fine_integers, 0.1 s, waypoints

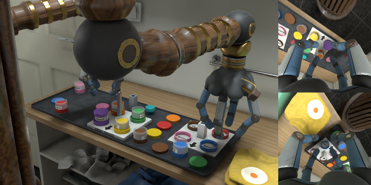R 476 -344 123, 0 0 -100, 0 100 0, 62, tips 0 -41 179, 41 0 179, 0 41 179, -41 0 179. L 454 53 166, 0 0 -100, -96 29 0, 63, tips 0 41 179, 41 0 179, 0 -42 179, -41 0 179. Base. Camera -342 -539 571, 80 46 -39, 50 -86 1
47582,-34362,12282,16,-31415,-64,6193,0,-4082,17867,4069,2,17864,1,4072,17864,-4068,2,17862,45413,5333,16560,-18742,25212,-41,6338,0,4146,17927,4124,47,17869,-19,-4152,17901,-4079,21,17868,0,0,0

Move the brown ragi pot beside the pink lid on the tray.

47586,-34341,12281,-6,-31405,8,6192,0,-4079,17870,4104,2,17875,1,4104,17875,-4103,2,17874,43895,964,15139,-17302,26228,-19,6334,0,4153,17925,4124,47,17950,-19,-4162,17896,-4165,21,17950,10,-22,-5
